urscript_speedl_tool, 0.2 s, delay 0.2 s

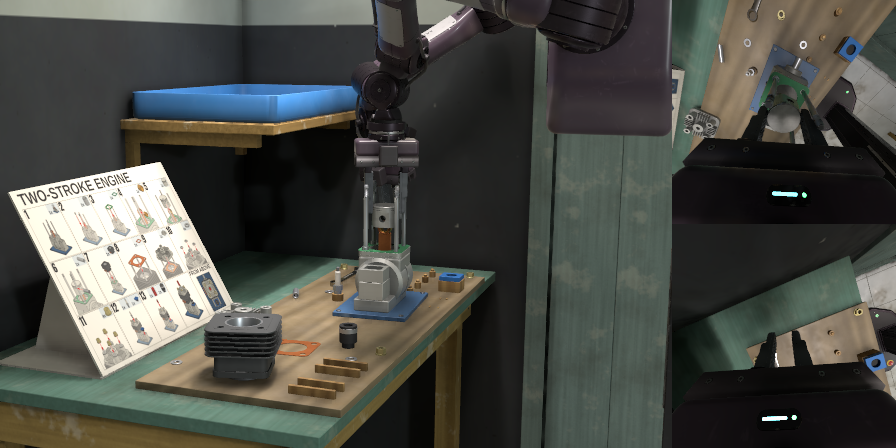R 123 341 2083, 19 96 23, 78 0 -62, 22. L 90 283 1784, 0 100 1, 100 0 6, 46. Base. Camera 475, 0 17 98, 100 0 0

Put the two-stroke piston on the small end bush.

speedl(in_tool([0.000, 0.000, 0.000, 0.00, 0.00, 0.00]), a=5) # right
rq_move(204) # right
speedl(in_tool([0.000, -0.002, 0.015, 0.00, 0.00, 0.00]), a=5) # left
rq_move(165) # left
set_base([0.000, 0.000, 0.00])
